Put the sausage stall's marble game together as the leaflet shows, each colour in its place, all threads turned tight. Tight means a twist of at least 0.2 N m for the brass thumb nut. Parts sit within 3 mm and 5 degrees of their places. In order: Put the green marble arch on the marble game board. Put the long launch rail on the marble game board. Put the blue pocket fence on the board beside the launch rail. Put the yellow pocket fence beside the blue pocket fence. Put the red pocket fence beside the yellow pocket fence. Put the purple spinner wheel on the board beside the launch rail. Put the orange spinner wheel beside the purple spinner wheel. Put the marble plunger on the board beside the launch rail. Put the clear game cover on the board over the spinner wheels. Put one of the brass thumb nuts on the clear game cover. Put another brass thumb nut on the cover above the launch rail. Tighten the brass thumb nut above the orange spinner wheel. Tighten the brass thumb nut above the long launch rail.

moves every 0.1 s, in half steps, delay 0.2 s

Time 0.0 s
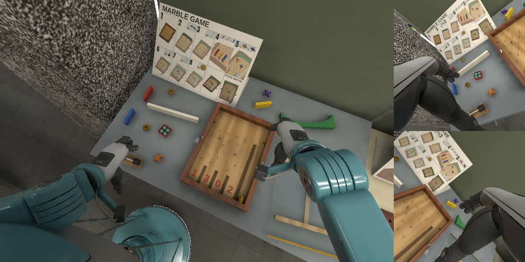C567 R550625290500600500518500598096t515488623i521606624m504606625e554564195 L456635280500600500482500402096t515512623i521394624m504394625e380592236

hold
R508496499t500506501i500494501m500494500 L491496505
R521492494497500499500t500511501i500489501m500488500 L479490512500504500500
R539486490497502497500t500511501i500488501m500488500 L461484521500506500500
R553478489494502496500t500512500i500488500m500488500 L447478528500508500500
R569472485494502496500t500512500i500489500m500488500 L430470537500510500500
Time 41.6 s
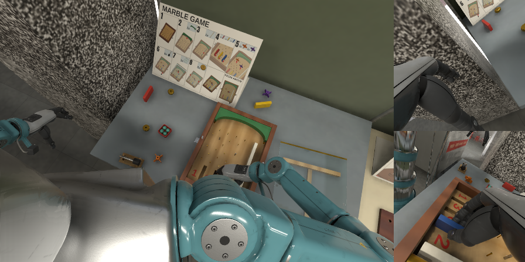C567 R528693279483596480411494545009t515535625i521559626m504559625e577604229 L381671321500600500476500403096t515512623i521394624m504394625e328625242

R501466504500502500500t500494500i500506500m500506500
R511456519503510501500m500503500e491498469
R524456542506520500500e477522455
R539468571508528499500e468550467
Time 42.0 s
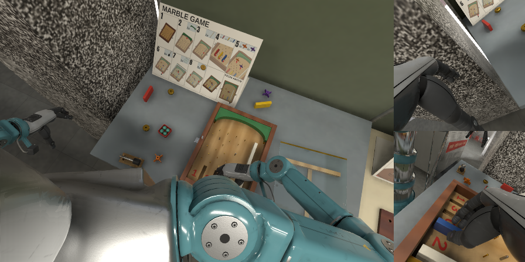C567 R528689280483596480411494546018t515530625i521564626m504564625e577601228 L381671321500600500476500403096t515512623i521394624m504394625e328625242

R550484594508532499500e471564496
R558494609509536497500e486552525
R562498614509538497500i500499500
R562500614511538496500
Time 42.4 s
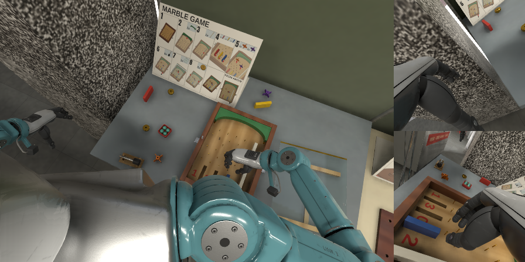C567 R535682294480597489421491561022t515528625i521566626m504565625e572610223 L381671321500600500476500403096t515512623i521394624m504394625e328625242

R562500614511538494500t500501500
R560500616510538492500
R560500616510538492500
R560500616510538492500
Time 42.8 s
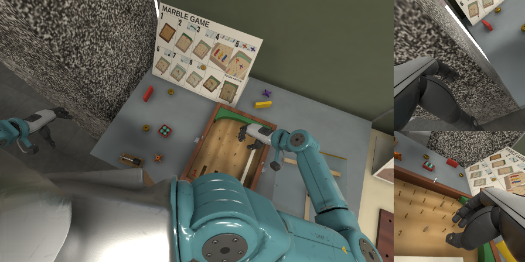C567 R549682318481598500440488579022t515528625i521565626m504565625e572616233 L381671321500600500476500403096t515512623i521394624m504394625e327625242

R560500614510538492500
R558500611509538490500
R553502602507534491500
R545506588505530492500
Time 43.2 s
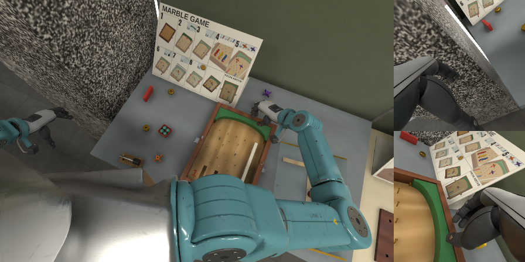C567 R562682343487599510463486592021t515529625i521565626m504565625e573619248 L381671321500600500476500403096t515512623i521394624m504394625e327625242

R537510570506524493500
R526516546504516494500
R514520525502508495500
R506514511501504497500
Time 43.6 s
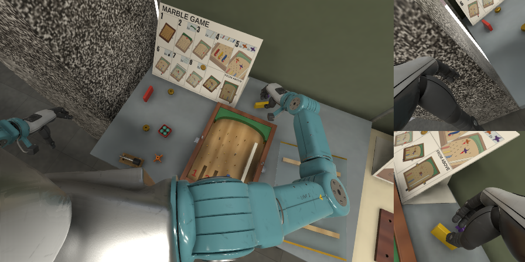C567 R572683361495599516483483597021t515529625i521565626m504565625e569623262 L381671321500600500476500403096t515512623i521394624m504394625e328625242

hold
R500502500
hold
hold
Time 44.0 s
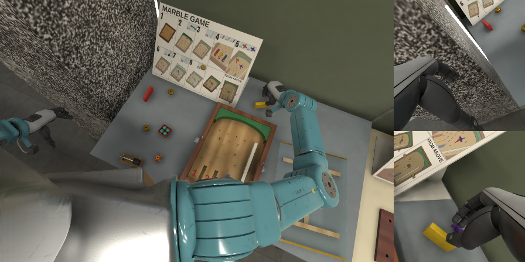C567 R574686365497598517487483598021t515529625i521565626m504565625e567625266 L381671321500600500476500403096t515512623i521394624m504394625e328625242

R500510500t500498500i500502500m500502500
R500522500
R500532500499502498500
R500536500
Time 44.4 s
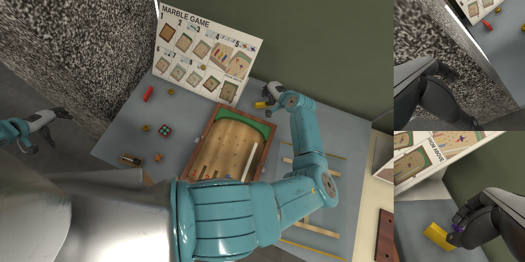C567 R574686365497598517487483598021t515529625i521565626m504565625e566625266 L381671321500600500476500403096t515512623i521394624m504394625e327625242

R500532500
R500524500
R502512499
hold
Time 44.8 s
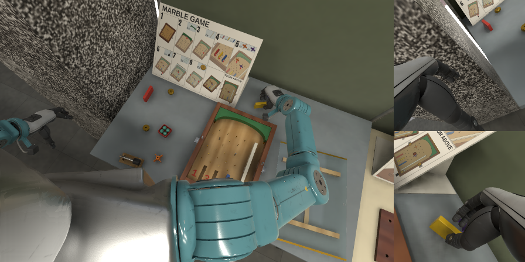C567 R574693365498599517488483598025t515527625i521567626m504567625e563628268 L381671321500600500476500403096t515512623i521394624m504394625e327625242

hold
Rt501505500i500495500m500497500
Rt501507500i500493500m500495500
Rt500507500i500493500m500495500
Rt500507499i500493499m500495500
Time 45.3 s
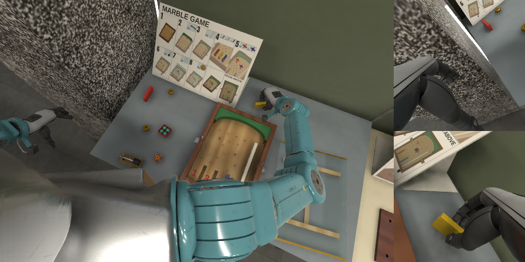C567 R574695365498599517488483598025t515527625i521567626m504567625e563629268 L381671321500600500476500403096t515512623i521394624m504394625e327625242

Rt500506499i500493499m500495500
Rt500504500i500495500m500495500
Rt500501500i500499500m500497500
R500502500t501508498i499495498m500498499
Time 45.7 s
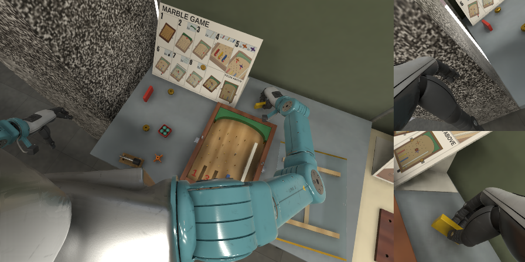C567 R574695365498599517488483598010t515534625i521558626m504561626e563629268 L381671321500600500476500403096t515512623i521394624m504394625e327625242

Rt502515494i499491496m500497498
Rt502520492i499488495m500495497
R500498500
R500482500t502519493i499487495m501494497
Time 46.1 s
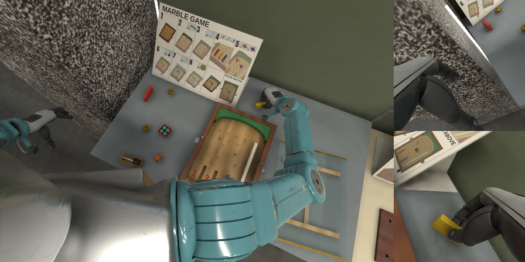C567 R574695365498599517488483598008t515535625i521557626m504559626e562629268 L381671321500600500476500403096t515512623i521394624m504394625e327625242

R499464498502498499500
R499442496503492501500
R493428488503484501500
R475430460502476499500
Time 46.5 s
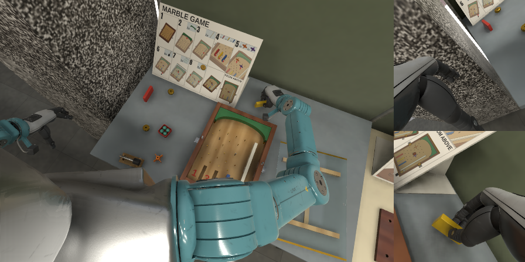C567 R574691365499598517487483598006t515536624i521557626m504559625e564628267 L381671321500600500476500403096t515512623i521394624m504394625e327625242

R452444428502470499500
R437468404504466499500
R429488394504464500500
R427500391503464501500
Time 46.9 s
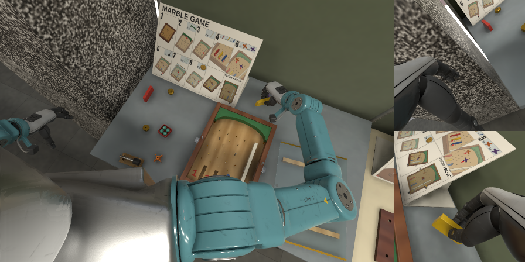C567 R569678357496598519472481594006t515536624i520557626m505559625e572619256 L381671321500600500476500403096t515512623i521394624m504394625e327625242

R427502391503466501500
R427502391503466501500
R428502388503466501500e479496416
R429502390505464502500e476492419
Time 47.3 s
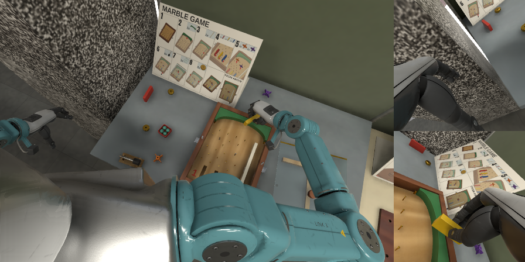C567 R553676335492598520449478584006t515536624i520557626m505559625e574616237 L381671321500600500476500403096t515512623i521394624m504394625e327625242

R427502391505464502500e473492422
R427502391503466501500
R429504390503466501500e457500424
R432510397503466503500e444514429
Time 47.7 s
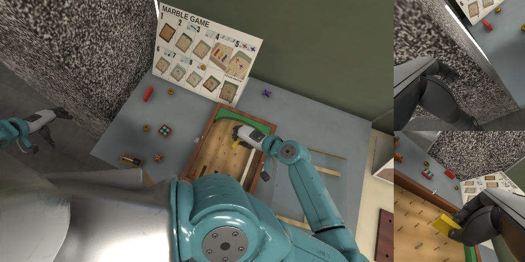C567 R537676312486597521430475567006t515536624i520557626m505559625e569614220 L381671321500600500476500403096t515512623i521394624m504394625e328625242

R438518408501470504500e436522438
R453534430501474502500e449524461
R469548452501480502500e471520485
R485548476501488502500
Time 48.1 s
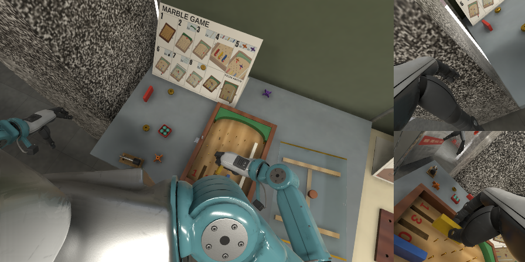C567 R523678290481596519417474549006t515536624i520557626m505559625e558616205 L381671321500600500476500403096t515512623i521394624m504394625e328625242

R495536493
R499520498
hold
hold
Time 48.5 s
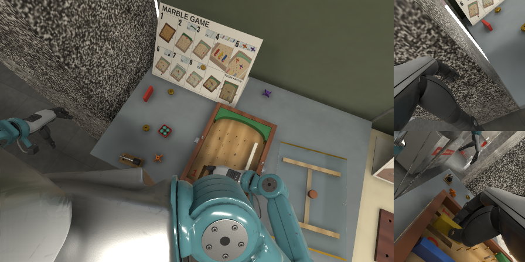C567 R518687284478596518413472540006t515536624i520557626m505559625e553620204 L381671321500600500476500403096t515512623i521394624m504394625e328625242

hold
R501502502499502503500
R500506500496508508500
R500510500496510508500
R499512498
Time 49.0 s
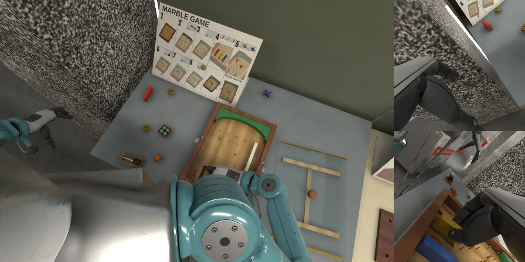C567 R518688284478596518413472541006t515536624i520557626m505559625e553620204 L381671321500600500476500403096t515512623i521394624m504394625e328625242

R501510497
R506506498498500501500
R503504497494498496500
R497504499489498487500
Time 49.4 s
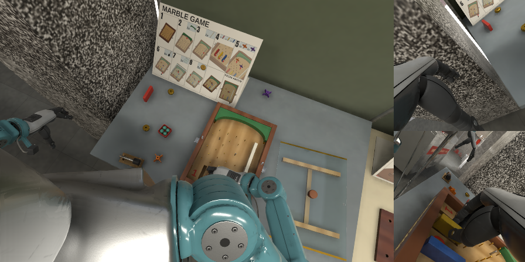C567 R518690284475595517416470545006t515536624i520557626m505559625e551622203 L381671321500600500476500403096t515512623i521394624m504394625e328625242

R493504503485500482500
R492504507482500481500
R492506507487500483500
R496508506493500488500
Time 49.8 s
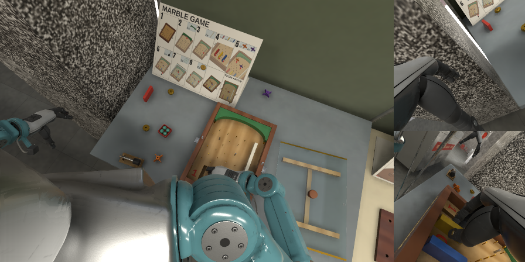C567 R518691283482598510414479546006t515536624i520557626m505559625e555620206 L381671321500600500476500403096t515512623i521394624m504394625e328625242

R497508503
hold
hold
Rt501514495i500490496m500496499
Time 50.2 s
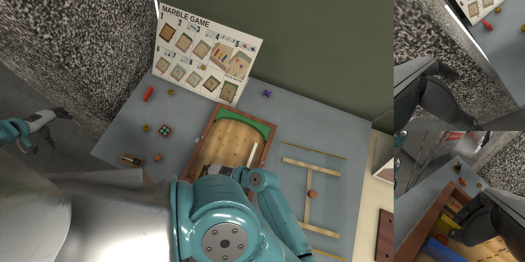C567 R517692284491599504412490547006t515536624i520557625m505559625e557621209 L381671321500600500476500403096t515512623i521394624m504394625e328625242

R500504500t500505499i500496499m500499500
Rt500499500i500501500m500501500
Rt500499500i500502500m500501500
R500502500t500498500i500502500m500502500
R500496500t500498500i500502500m500503500
R500480500t500494500i500506500m500506500
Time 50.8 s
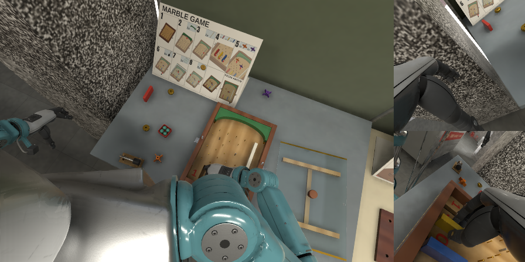C567 R517692284491599504412490547009t515534625i521558626m505560625e557621209 L381671321500600500476500403096t515512623i521394624m504394625e328625242

R497464503m500505500
R483456523t501496500m500502500
R464456547500498500500
R444470574501496502500
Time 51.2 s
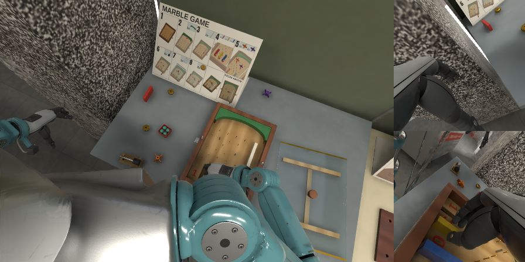C567 R517689284491599504412490547019t514529625i521564626m505565625e558619209 L381671321500600500476500403096t515512623i521394624m504394625e328625242

R430486592
R422496606501496502500e477580615
R419498609501496504500e457580619
R417498610503496503500e444570619
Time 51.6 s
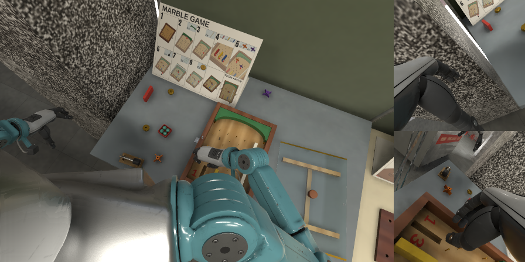C567 R507683299490599504412489546021t515528625i521565626m505565625e560628223 L381671321500600500476500403096t515512623i521394624m504394625e328625242

R417498610503496503500e437558617
R415498611
R415498611503498503500
R417498610503496503500
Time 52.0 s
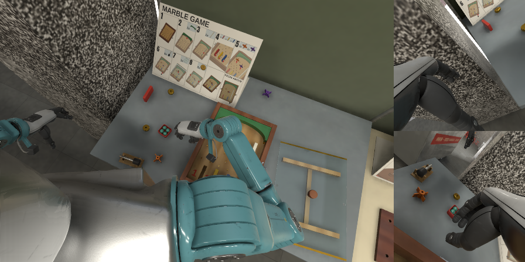C567 R490683322488599504411488543021t515528625i521565626m505565625e549643249 L381671321500600500476500403096t515512623i521394624m504394625e328625242

R417500610
R417500610503498503500
R416500608503498503500
R420500605503496503500
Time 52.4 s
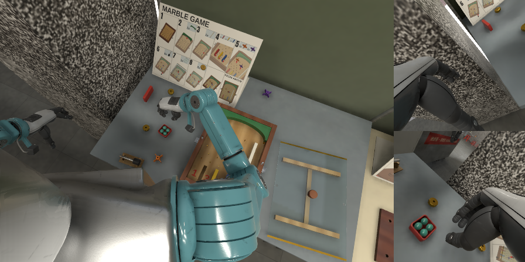C567 R472683345487599504410486541022t515528625i521565626m505565625e534647273 L381671321500600500476500403096t515512623i521394624m504394625e328625242

R426500598503496503500e425452592
R438504585503498503500e433448578
R450510568
R465518543
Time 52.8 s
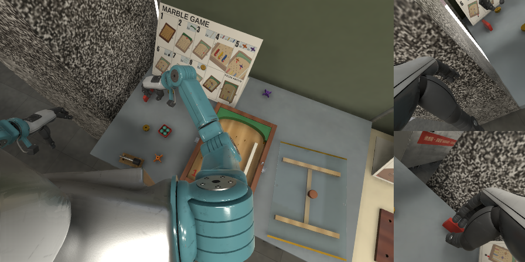C567 R456683367485599505409484538022t515528625i521565626m505565625e517640295 L381671321500600500476500403096t515512623i521394624m504394625e328625242

R481520524503500501500
R493516511
hold
hold
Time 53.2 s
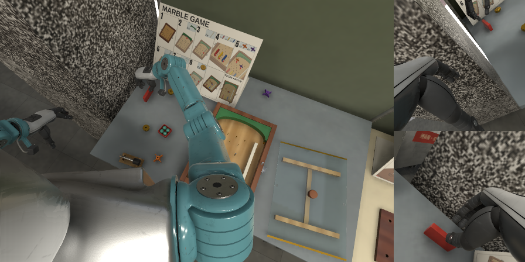C567 R448685377485599505409484537022t515528625i521565626m505565625e506632304 L381671321500600500476500403096t515512623i521394624m504394625e328625242

hold
R500510500t500499500i500502500m500502500
R502522499
R500530500501502502500
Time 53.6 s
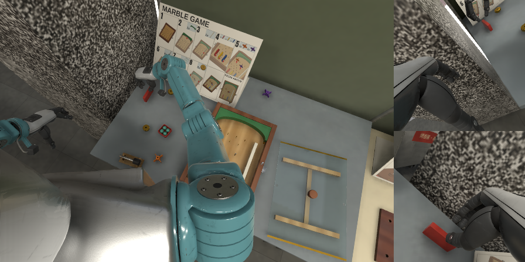C567 R448686378484599506409483537022t515528625i521565626m505565625e505631305 L381671321500600500476500403096t515512623i521394624m504394625e328625242

R500534500
R501530497
R502522499
R500512500
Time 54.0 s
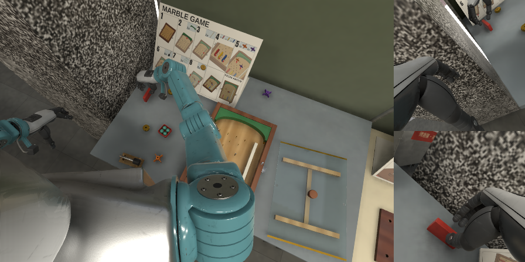C567 R448691378483598507409482538024t515527625i521567626m505567625e503631305 L381671321500600500476500403096t515512623i521394624m504394625e328625242

hold
hold
hold
Rt500506500i500494500m500495500
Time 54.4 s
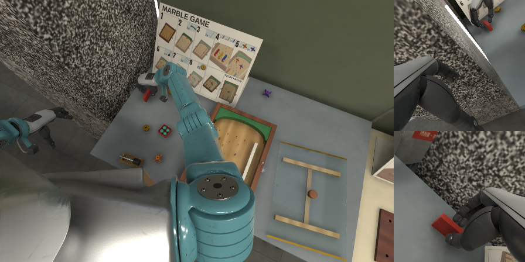C567 R448695378483598507409482538024t515527625i521567626m505567625e502630305 L381671321500600500476500403096t515512623i521394624m504394625e328625242

hold
Ri500494500
Rt500505500i500493500m500495500
Rt500505500i500494500m500495500
Ri500493500
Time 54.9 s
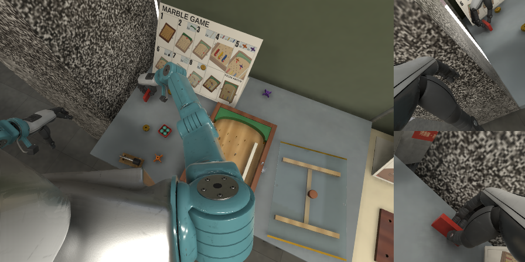C567 R448695378483598507409482538013t515533625i521561626m505562625e502630305 L381671321500600500476500403096t515512623i521394624m504394625e328625242

Rt500500499i500498499
Rt500508497i500493497m500498499
Rt501516495i500490496m500497498
Rt502521492i499487495m500495497
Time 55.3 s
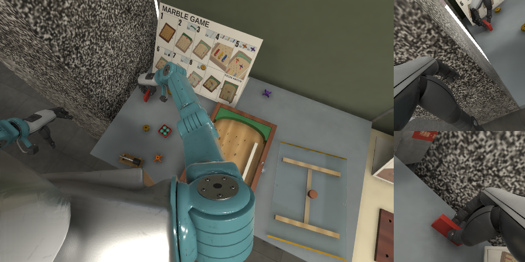C567 R448695378483598507409482538009t515533625i521557626m505558626e502630305 L381671321500600500476500403096t515512623i521394624m504394625e328625242

R500492500t502520493
R500476500
R500454500
R502436495502500499500
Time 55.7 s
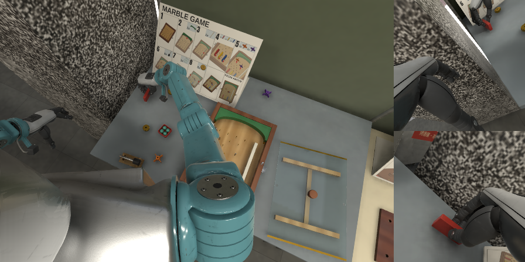C567 R448694378483598507409482538006t515536624i521557626m504558625e502631305 L381671321500600500476500403096t515512623i521394624m504394625e328625242

R515430477502502499500
R536436448501502502500e580538457
R554454420501502504500e598542438
R566478403501500504500e600542418
